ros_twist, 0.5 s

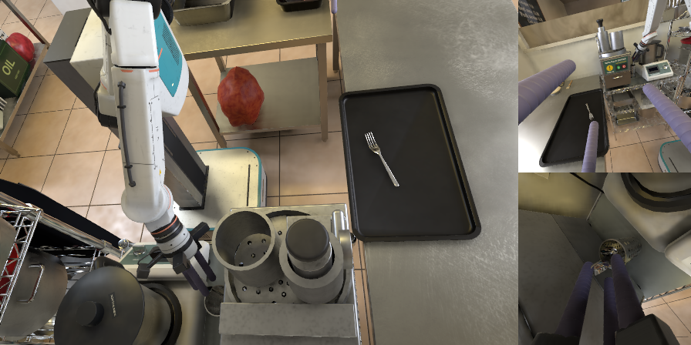R 286 -652 177, 28 -53 -80, -95 -4 -30, 33. L 601 74 359, -7 -100 -7, -100 6 3, 116. Camera 567 -784 940, -18 47 -86, 98 3 -19

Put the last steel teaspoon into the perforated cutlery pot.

right_twist: {linear: {x: 0.010, y: 0.009, z: -0.099}, angular: {x: 0.00, y: 0.00, z: 0.00}}
right_gripper: {position: 0.029}
left_twist: {linear: {x: 0.001, y: 0.000, z: 0.000}, angular: {x: 0.00, y: 0.00, z: 0.00}}
left_gripper: {position: 0.116}
